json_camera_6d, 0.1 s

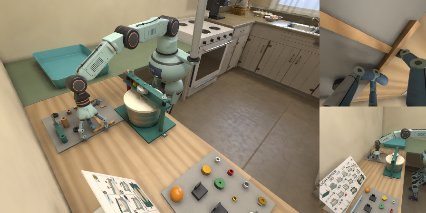R -338 123 829, 12 88 45, 66 27 -70, 83, tips 0 25 110, 53 32 146, -53 32 146. Base. Camera 661, 7 -76 -64
{"arm": {"position": [-0.338, 0.123, 0.829], "rotation": [0.742, -0.386, 0.548, 0.658, 0.268, -0.703], "gripper": 0.083, "thumb": [0.000, 0.025, 0.110], "index": [0.053, 0.032, 0.146], "middle": [-0.053, 0.032, 0.146]}, "base": [0.000, 0.000, 0.000]}

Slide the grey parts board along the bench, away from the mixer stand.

{"arm": {"position": [-0.349, 0.115, 0.839], "rotation": [0.742, -0.387, 0.548, 0.659, 0.270, -0.702], "gripper": 0.082, "thumb": [0.000, 0.025, 0.110], "index": [0.053, 0.031, 0.147], "middle": [-0.053, 0.031, 0.146]}, "base": [0.000, 0.000, 0.000]}
